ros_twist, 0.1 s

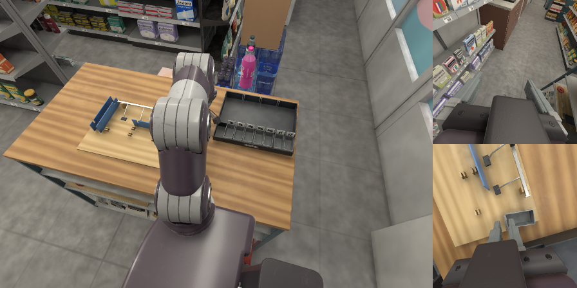R 210 -602 959, 33 -4 -94, -14 -99 -1, 18. L 337 410 1183, 85 18 -50, 21 -98 0, 94. Base. Head -75 58. Camera -42 -68 1716, 14 -51 -85, -97 -26 0

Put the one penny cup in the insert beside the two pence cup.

right_twist: {linear: {x: 0.000, y: 0.000, z: 0.000}, angular: {x: 0.00, y: 0.00, z: 0.00}}
right_gripper: {position: 0.018}
left_twist: {linear: {x: 0.000, y: 0.000, z: 0.000}, angular: {x: 0.00, y: 0.00, z: 0.00}}
left_gripper: {position: 0.094}
cmd_vel: {linear: {x: 0.000, y: 0.000}, angular: {z: 0.00}}
head: {pan: 0.00, tilt: 0.00}
